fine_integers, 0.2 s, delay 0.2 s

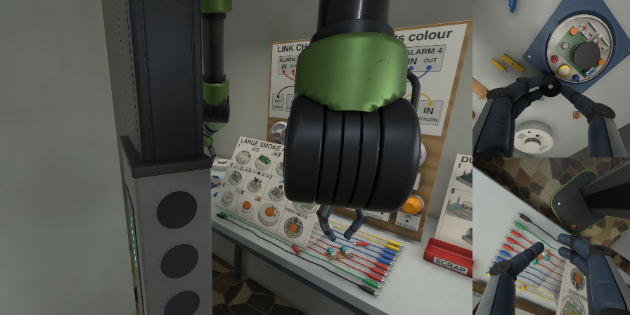R 268 -114 137, -4 -3 -100, -87 50 2, 21, tips 0 -20 145, 12 18 147, -12 18 146. L 206 651 102, 0 0 -100, -82 57 0, 27, tips 0 23 145, 12 -22 146, -12 -20 146. Base. Camera -205 -485 474, 44 86 -27, 89 -45 1
26758,-11381,13651,15496,-26769,98,2065,0,-1976,14529,1152,1809,14674,-1151,1789,14648,20574,65113,10225,-14617,27802,15,2664,0,2262,14546,1152,-2218,14612,-1152,-2007,14620,0,0,0

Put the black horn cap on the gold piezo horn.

26738,-11356,13661,15497,-26774,104,2074,0,-1957,14587,1151,1825,14672,-1151,1825,14659,17460,66328,4999,-15724,27252,185,1198,0,1884,14451,1152,-1984,14544,-1151,-1800,14554,3,-8,-2
